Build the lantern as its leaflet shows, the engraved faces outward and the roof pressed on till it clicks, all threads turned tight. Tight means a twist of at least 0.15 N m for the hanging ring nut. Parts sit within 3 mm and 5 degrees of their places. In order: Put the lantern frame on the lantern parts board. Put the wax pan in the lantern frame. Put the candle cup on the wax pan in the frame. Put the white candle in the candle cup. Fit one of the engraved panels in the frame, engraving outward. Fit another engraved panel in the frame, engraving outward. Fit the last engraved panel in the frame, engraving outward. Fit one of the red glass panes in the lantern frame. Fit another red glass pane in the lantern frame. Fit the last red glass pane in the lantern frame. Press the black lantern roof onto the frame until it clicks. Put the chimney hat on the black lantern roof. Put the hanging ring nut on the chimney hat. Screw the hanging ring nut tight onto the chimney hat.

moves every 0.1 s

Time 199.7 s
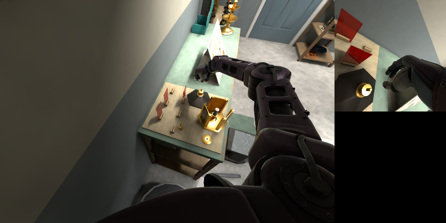C556 R548637398517598513433502574015t513525604i520553605m506553605r492534555l482533550e572566317 E482556

R459500478506471497500
R462501478507474497500
R468502481506479498500e503501499
R475502486505484499500
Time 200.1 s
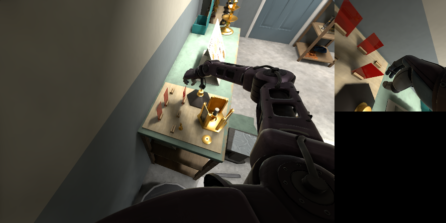C556 R533638391514595527411500545015t513525604i520553605m506553605r492534555l482533550e574567315 E482556

R483502490503489499500
R490502493502493499500
hold
R498499498
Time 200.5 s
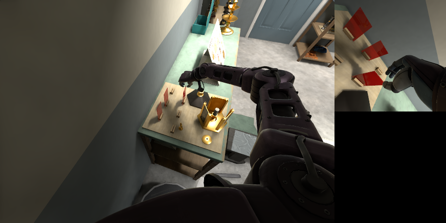C556 R529638388512594532406500535015t513525604i520553605m506553605r492534555l482533550e574568315 E482556

hold
hold
R498505499
R498511499500499500500
R498517499
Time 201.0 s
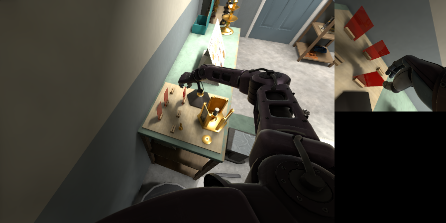C556 R528641388511594532406500534015t513525604i520553605m506553605r492534555l482533550e573570315 E482556

R499519499t500504500i500495500m500496500
R500517498
R500512498t500504500i500495500m500496500
R500505499t500504500i500495500m500495500
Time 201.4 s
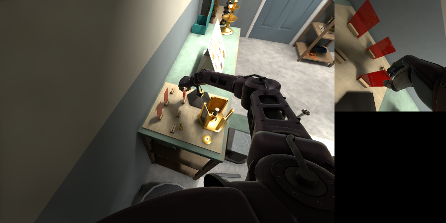C556 R528648388511594532406500534006t513529604i520548605m506549605r492534555l482533550e570575315 E482556

Ri500495500
Rt500503500i500494500m500495500
Rt500504500m500496500
Rt500501500i500498499m499500500
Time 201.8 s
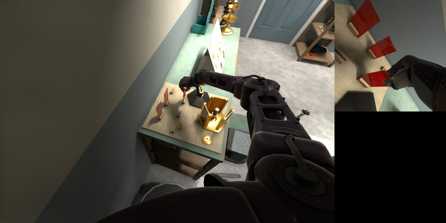C556 R528648388511594532406500534000t513531605i520544606m506544606r492534555l482533550e569575315 E482556

Rt501515494i498492496m499494496r500500499l500500499
Rt504529485i496486493m498487492r500500497l501500498
R499496499t506537476i495483490m499484489
R499488498m498486490l501500498
